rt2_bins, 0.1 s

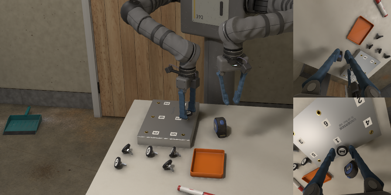R 488 118 874, 0 -1 -100, -100 -3 0, 49. L 541 329 1006, 0 0 -100, 70 -71 0, 18. Camera 1888 979 1776, -71 -54 -45, -58 81 -5

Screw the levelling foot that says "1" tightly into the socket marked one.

0 128 128 128 128 128 171 154 128 128 128 128 128 128 219
